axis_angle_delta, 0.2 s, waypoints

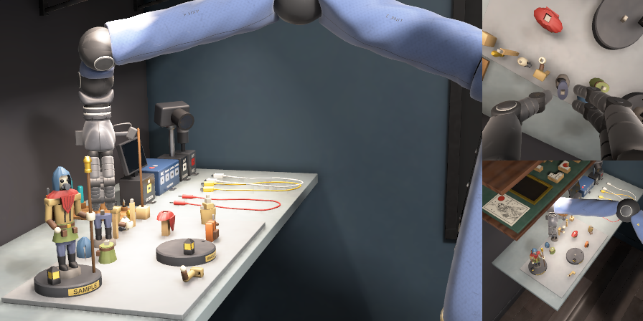R 998 -5 123, 0 0 -100, -72 70 0, 36, tips 0 -30 177, 15 29 179, -15 29 178. Base. Camera -194 1239 548, 54 -82 -20, -84 -55 -2

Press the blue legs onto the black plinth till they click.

gripper: 3.6; thumb: 0.0 0.0 0.0; index: 0.0 0.0 0.0; middle: 0.0 0.0 0.0
base: 0.0 0.0 0.0
